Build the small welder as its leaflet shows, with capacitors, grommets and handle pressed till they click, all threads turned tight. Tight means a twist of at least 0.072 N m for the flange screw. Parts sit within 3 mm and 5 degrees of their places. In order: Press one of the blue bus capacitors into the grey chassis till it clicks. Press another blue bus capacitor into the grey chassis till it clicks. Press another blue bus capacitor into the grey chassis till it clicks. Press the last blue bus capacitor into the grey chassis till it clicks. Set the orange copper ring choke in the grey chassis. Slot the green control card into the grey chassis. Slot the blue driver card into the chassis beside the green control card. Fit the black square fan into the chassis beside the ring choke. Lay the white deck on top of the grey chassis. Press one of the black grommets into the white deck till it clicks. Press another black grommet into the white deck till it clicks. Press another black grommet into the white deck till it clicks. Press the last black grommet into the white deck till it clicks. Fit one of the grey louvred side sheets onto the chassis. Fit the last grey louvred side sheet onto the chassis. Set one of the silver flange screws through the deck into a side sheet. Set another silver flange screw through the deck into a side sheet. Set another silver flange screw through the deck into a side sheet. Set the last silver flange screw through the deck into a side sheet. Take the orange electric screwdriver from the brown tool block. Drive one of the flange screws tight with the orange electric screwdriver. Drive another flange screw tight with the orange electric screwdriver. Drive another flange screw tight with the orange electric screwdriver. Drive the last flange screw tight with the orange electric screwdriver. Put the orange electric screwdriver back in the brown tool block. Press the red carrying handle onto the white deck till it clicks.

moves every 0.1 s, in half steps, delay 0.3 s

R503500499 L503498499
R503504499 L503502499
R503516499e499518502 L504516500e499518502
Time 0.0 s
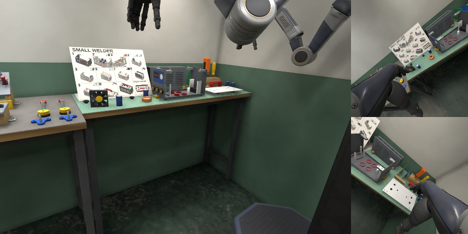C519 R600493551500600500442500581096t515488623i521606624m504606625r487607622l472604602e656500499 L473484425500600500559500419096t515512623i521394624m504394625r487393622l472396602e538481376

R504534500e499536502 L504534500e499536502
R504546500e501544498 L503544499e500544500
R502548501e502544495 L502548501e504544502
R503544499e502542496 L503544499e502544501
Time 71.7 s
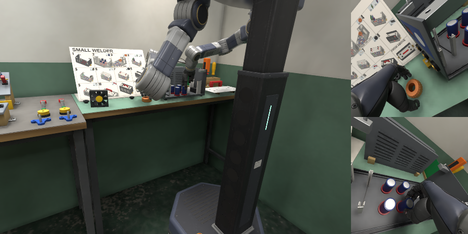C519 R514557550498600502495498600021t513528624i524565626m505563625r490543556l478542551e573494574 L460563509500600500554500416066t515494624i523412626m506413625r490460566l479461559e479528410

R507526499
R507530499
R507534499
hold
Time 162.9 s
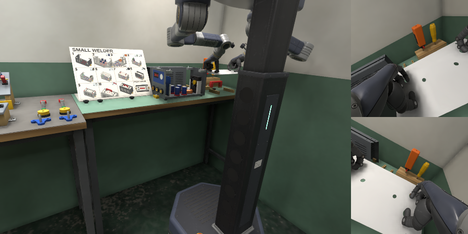C519 R600530608479597492447495584017t517525607i517568609m506545563r490541557l478541551e667492525 L560531582516597517555505417017t517476608i517433609m506455563r490458556l478458551e493483521

R417476454498500499500r500502499e494478530 L416474451e418496469
R414490451e490484537 L414486451e415504459
R412496450e484486545 L412494450498500499500e416506451
R412496450t502509496i502490495e478490554 L412496450e417502443
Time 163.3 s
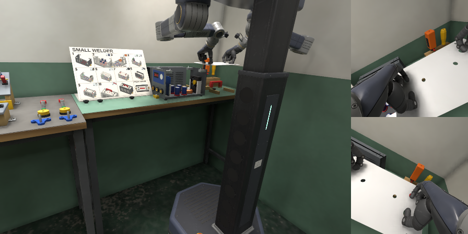C519 R584520599479597491446496584017t517525607i517568609m506545563r490542556l478542551e667485530 L544521573517597516555504417017t517476608i517433609m506455562r490457556l478458551e476480516

R413498448t501511495i502488494e471492562 L413498448e421506434
R413498448t502513495i503486494e461492571 L413498448e423508424
R412498450498500499500t502514494i503485493e449494579 L413498448498500499500e425506418
R412498450t502516493i503483491e438496585 L412498450e434506411
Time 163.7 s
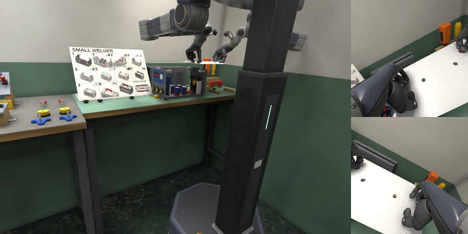C519 R565520589479597491446496584017t517525607i517569609m506545563r490543556l478542551e662482542 L525520563517597516555504417017t517476607i517433609m506455562r490457556l478458551e458481503

R412498450t502517493e425498584 L412498450e440506403
R412498450e413498584 L413498448e446506392
R415498449e402496579 L413498448498500499500e455506385
R415500449e392496571 L413498448e466506381
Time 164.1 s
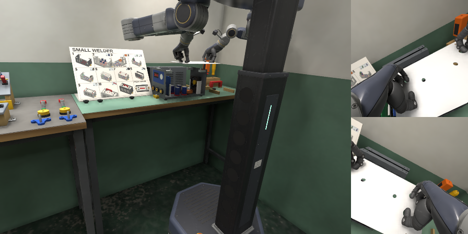C519 R545520578480597490446497584017t517525607i517568609m506545563r490543556l478542551e649481560 L505520552517597515555503417017t517476607i517433609m506455562r490457556l478458551e443483483

R430506459e406502551 L429506457e480508399
R457520474e440510526 L457520474e490512434
R483524489 L481524488
R497518497 L497518497
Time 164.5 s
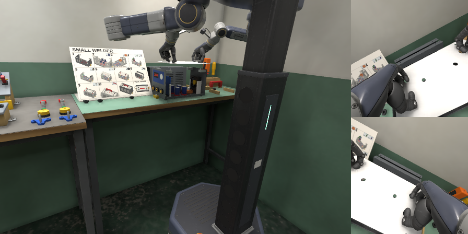C519 R527521568480597490446497584017t517525607i517568609m506545563r490543556l478542551e628481574 L487521542518597514555502417017t517476607i517433609m506455562r490457556l478458551e436484459

R503510499 L501512498
R503506499
L501500496
R503498499500502500500
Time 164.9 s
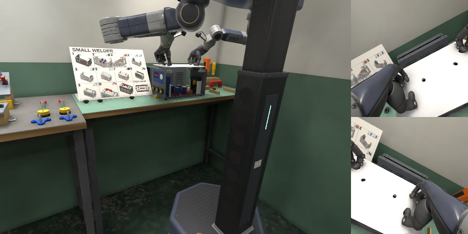C519 R525526567480597490446498584017t517525607i517568609m506545563r490543556l478542551e624483575 L484526541518597514555502417017t517476607i517433609m506455562r490457556l478458551e436487454

hold
L501498498
hold
hold
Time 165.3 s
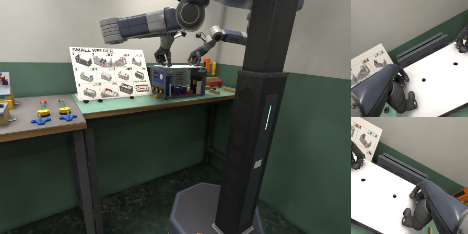C519 R525526567480597490446498584017t517525607i517568609m506545563r490543556l478542551e624484575 L485526541518597514555502417017t517476607i517433609m506455562r490457556l478458551e436487454

hold
R502500501 L501500498
R502502501501500498500 L503502499498498499500
R504502501 L503504499
R503504499500500500500 L501504498
R503504499 L501504496
R503504499 L501504496
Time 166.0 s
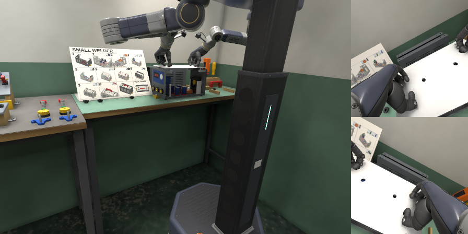C519 R525526567480598490446498584017t517525607i517568609m506545563r490543556l478542551e624484575 L485527541518597513556501417017t517476607i517433609m506455562r490457556l478458551e436487455

R501506498 L501506498
R501506498 L499506497
R501504498 L499504497
R503504499 L501504498
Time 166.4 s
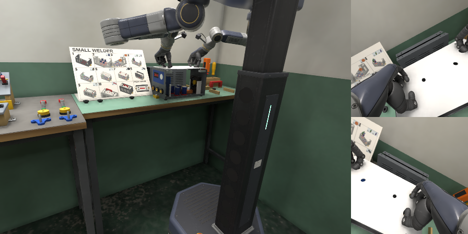C519 R525528567480598489446498584017t517525607i517568609m506545563r490543556l478542551e625485575 L485529541518597513556501417017t517476607i517433609m506455562r490457556l478458551e436488455

hold
R503500499 L501500496
hold
hold
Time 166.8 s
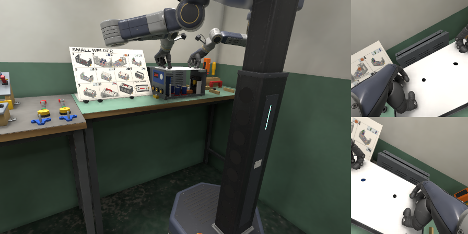C519 R525530567480597489446498584017t517525607i517568609m506545563r490543556l478542551e625486575 L485530541518597514556501417017t517476607i517433609m506455562r490457556l478458551e436489454

hold
hold
hold
L501498498
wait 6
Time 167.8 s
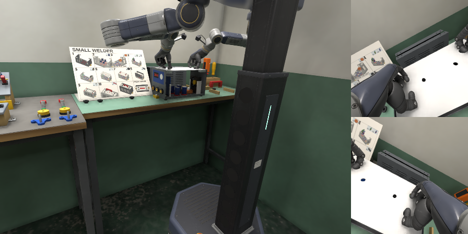C519 R525530567480597490446498584017t517525607i517568609m506545563r490543556l478542551e625486575 L485530541518597514556501417017t517476608i517433609m506455562r490457556l478458551e436489455

hold
R501500498t502513495i502488495 Lt501487494i502513494
Rt501504499i501496499 Lt500496499i500504499
Rt500499500i500501500 Lt500501500i500499500
Rt500497500i500502500 Lt500503500i500498500
Rt499496500i499504500 Lt500504500i500496500
Ri499504500m500499503r500499502l500499501 Li499494500m500501503r500501502l500501501
Ri500503499m500499507r500496504l501497503 Lt500501499i500496499m500502507r500502506l501503503
Ri500501499m500499506 Lm500501509r500501504l501502505
Rr500498503 Li500500499m500501507r500503504l500501503
Rl500500501 Lm500499505r500501504l500500502
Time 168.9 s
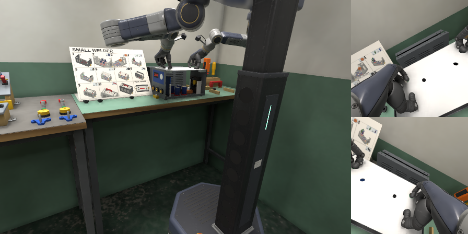C519 R525530567480597490446498584023t517521607i516573609m506544565r490542557l478541552e625486575 L485530541518597513556501417023t517480607i517427609m506456565r490458558l478460552e436489454

Rr500501501l500500501 Lr500502503l500500502
Rr500501501 Lm500499502r500500502
Rt500501500l500501501 Lt499499500m500500501r500500502l501500502
Rr500501501 L501496498
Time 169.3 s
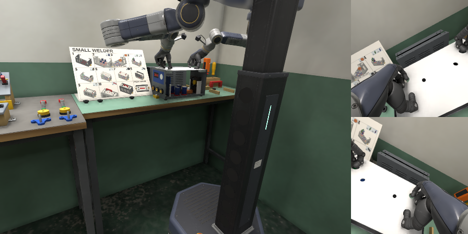C519 R525530567480597489446498584023t516521607i517573608m506544569r490540560l479539554e625486575 L485530541518597513556501417022t517479607i517427608m506457573r490460563l478461556e436489454

Rl500501501 L501486498l500500502
L501472498l500500502
L503458499
L501454498
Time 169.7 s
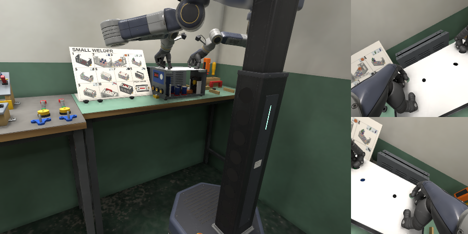C519 R525530567480597489446498584022t516521607i517573608m506544569r490541561l478540555e625486575 L485528541518597513556501417022t516479607i517427608m506456574r490460566l479461558e436489455

L503470499
hold
hold
Rt500499500
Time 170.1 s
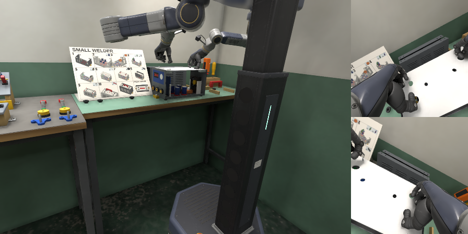C519 R525530567480597490446498584022t516522607i517573608m506544569r490541561l478540556e625486575 L485520541518597513556501417022t516479607i517427608m506456574r490460566l478461560e436485456

Lt501501501i500499502
Lt501506509i498492511
Lt503518516i498479516
Lt500527515i499472512
Lt499526508i501478505
Lt498517501i501488499
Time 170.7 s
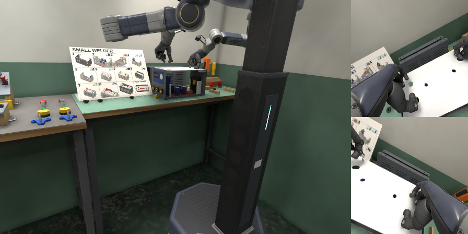C519 R525530567480597490446498584023t516521606i517573608m506544569r490541561l478540556e625486575 L485520541518597513556501417033t518485616i515417620m506456574r490460566l478461560e436485457

Lt498508499
Li500499500
hold
hold
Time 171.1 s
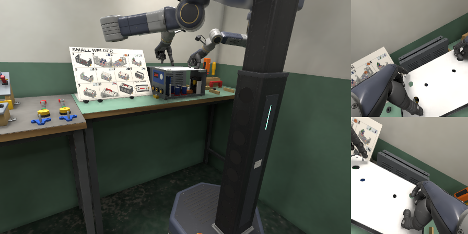C519 R525530567480597490446498584023t516521606i517573608m506544569r490541561l478540556e625486575 L485520541518597513556501417071t516511623i515395623m506456574r490460566l478461560e436485457

R501496498 L499496497t500499500
R501482498 L490486492t500491502i500509502e495488485
R504466500m500500502r500499502l500500501 L475478486499500502500t500488501i500511501e495480474
R517462511501500498500m500500504r500499503l500500502 L448488475497502507500t500485501i500512501e496486447
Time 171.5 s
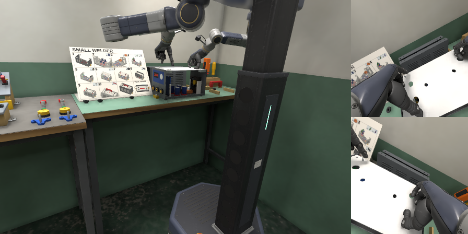C519 R525529567480597489446498584023t516521606i517573608m506544569r490541561l478540556e625486575 L485520541518597513556501417072t515512623i515394624m506456574r490460566l478461560e436485456

R535464525502500494500m500500504 L421506462494502510500t500488500i500512500e500496420
R553472541505500493500m500500503r500500502l500500502 L410516455492500510500t500489500i500513500e505500412
R565478552506500491500r500500502l501499502 L408516455492500510500t500487500i500512500e510496416
R572482557504500491500m500500501 L409516457491500512500t500488500i500512500e513498425
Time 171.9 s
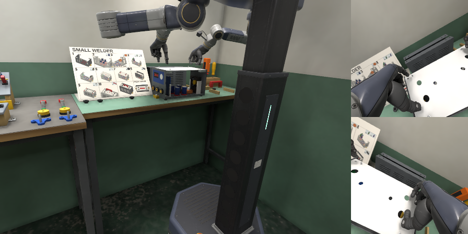C519 R529522570482598490446499584023t516521606i517573608m506544572r491540564l478540557e628481574 L473519536514598511555501417049t516497625i515409625m506456574r490460566l478461560e435482445

R572482557504500489500 L409518457493500512500t500490500i500505500e517498431
R572482557506500490500 L413530459494502510500t500498500i500505500e520502439
R570482556506498491500 L421544462494502510500t500498500i500503500e520512450
R570482556506500490500 L441568470494500509500t500502500i500501500e518526466
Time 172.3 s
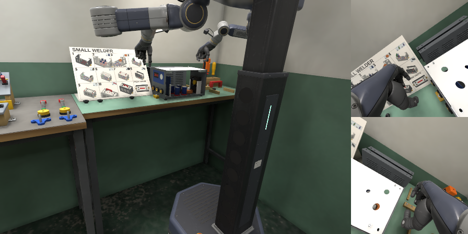C519 R544518583489599494446499584023t516521606i517573608m506544574r491540566l479539559e643475566 L452523526506600505555501416028t516483625i515423625m506456574r490460566l478461560e438482427

R568484555506500490500 L461588480496500505500t500492499i501508499m500500499r500500499l500500499
R561492548506500491500 L480598490t500498500i500501500m500500501r500500501l501500500
R548500536505500493500 L495600496t500490498i500510498m500500499r500500499l501500499
R527510519501500496500 L501588498t499501500i499497500m500500501r500500501l500500501e516548502
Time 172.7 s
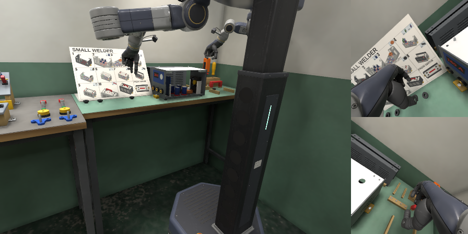C519 R561514597497600499446499584023t516521606i517573608m506544574r491540566l479539559e653472557 L438540519500600500554500416022t516479624i516428625m506456574r490460565l478461559e442487418

R509514504 L501572498e513536505
R501510498 L501550498e509526504
L503528499e506516502
L501512498t500501500
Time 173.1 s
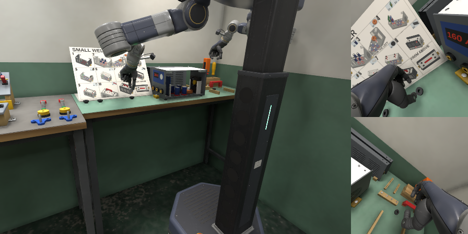C519 R566516601500600500446500584023t516521606i516573608m506544574r491540566l479539559e656474553 L437557519500600500554500416020t515477624i515428625m506456574r490460566l478461560e446498418

L501502498
hold
hold
hold
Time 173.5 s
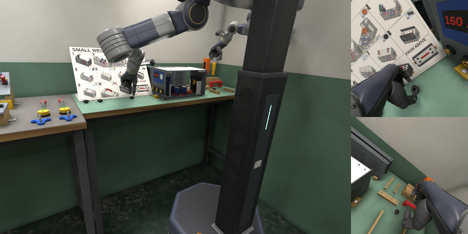C519 R566516601500600500446500584023t516521607i516573608m506544574r491540566l479539559e655474553 L437561519500600500554500416023t515479624i515427625m506456574r490460566l478461560e447500418

Rt500500501i500501502
Rt501495508i499507510
Rt501484516i498520516
Rt502473516i499526514
Rt498473508i500521506
Rt499483501i501512499
Rt497492498
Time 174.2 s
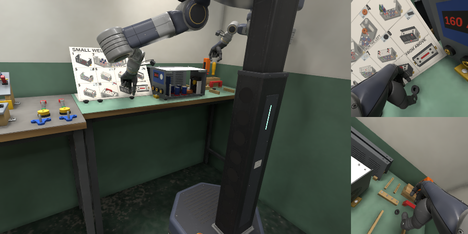C519 R566516601500600500446500584056t518500624i514598625m506544574r491540566l479539559e655474554 L437561519500600500554500416023t515479624i515427625m506456574r490460566l478461560e447500418

hold
hold
Rt500499500
hold
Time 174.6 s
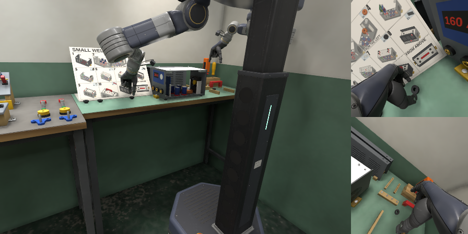C519 R566516601500600500446500584069t515488623i515601625m506544574r491540566l479539559e655474554 L437561519500600500554500416023t515479624i515427625m506456574r490460566l478461560e447500418

hold
hold
hold
hold
hold
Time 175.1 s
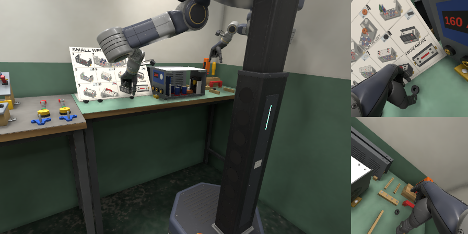C519 R566516601500600500446500584070t515488623i515601625m506544574r491540566l479539559e655474554 L437561519500600500554500416023t515479624i515427625m506456574r490460566l478461560e447500418

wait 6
R504498501t500512501i500494500 L501510496
R506506507t500517501i500489500 L504522495
R511544515t500515501e505522493 L504526495
R516582524t500513500i500490499e501542492 L503522497t500496500i500503500
R519600527t500514500i500488500e500554489 L501510498i500504500
R517602526t500513500i500487500e498556488 Lt500496500
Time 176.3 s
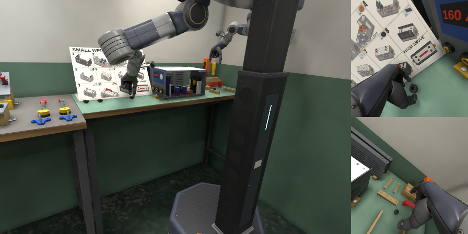C519 R567521603500600500446500584050t515503624i515591625m506544574r491540566l479539559e656476553 L438565519500600500554500416023t515479624i515426625m506456574r490460566l478461560e448502418

R517600526t500506500i500492500e494556489 Lt500496500i500504500
R517598526t500503500i500496500e491552490 L501500498i500504500
R515588521t499500500i500497500e490544492 Lt500497500
R511572515t500502500i500496500e491536494 Lt500497500i500504500
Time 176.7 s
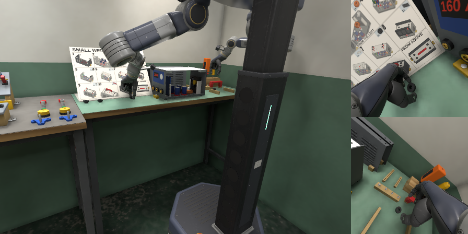C519 R571543610500600499446500584030t515516624i515578625m506544574r491540566l479539559e655488550 L438566519500600500554500416016t515475624i515430625m506456574r490460566l478461560e449503418

R506548507t500504500 Lt500496500i500504500
R502526501i500496500 Lt501500500i500501500
R501510498i500499500 Lt501495499i501505499m500500499r500500499l501500499
Rt500504499i500496499 Lt501490497i502510497m500500497r500500497l501500497
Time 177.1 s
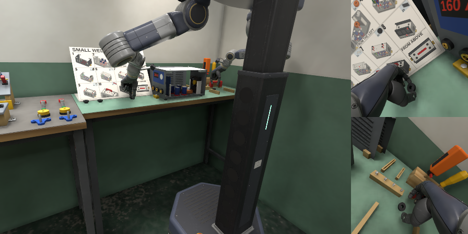C519 R574560613500600500446500584025t515519624i515574625m506544574r491540566l479539559e654496549 L438567519500600500554500416012t515472624i515433626m506456574r490460566l478461560e449503418

Rt500501500i500501500 Lt501486496i502513496
Rt500499500 L501496498m500500497r500500497
L501480498t500487496i501513496m500500497r500500497l501499497
Rt500499500 L500460500m500500497
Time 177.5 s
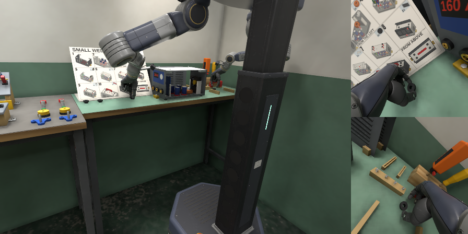C519 R574561613500600500446500584021t515522624i516571625m506544574r491540566l479539559e653497549 L438567519500600500554500416011t516471624i516435625m506456572r490460564l479461558e449503418

L500436500m500500497r500500497
L503416499t501487497m500500497r500500497l500500498e478450500
L501404498e477442504
L504398500m500500497r500499497l500500498e479442504
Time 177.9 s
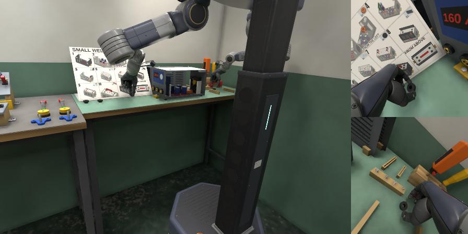C519 R574561613500600500446500584023t515520624i516573625m506544574r491540566l479539559e653497549 L438558519500600500554500416010t515471624i515435625m507456569r490460561l479460555e447499418

L517396507e478444513
L530402516m500500497l500499498e475450529
L550420531e472460553
L569440543m500499498r499499499e471466579
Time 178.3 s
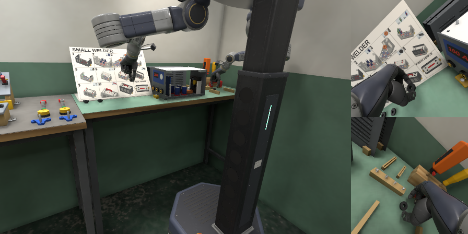C519 R574561613500600500446500584023t515520624i516573625m506544574r491540566l479539559e653497549 L439536520500600501554500416010t515471624i515435625m507456565r490459558l479460553e442487419

L583460551e472476592
L588474555e477480605
L589480553r500498499l500499499e485480613
L589480553e497482620
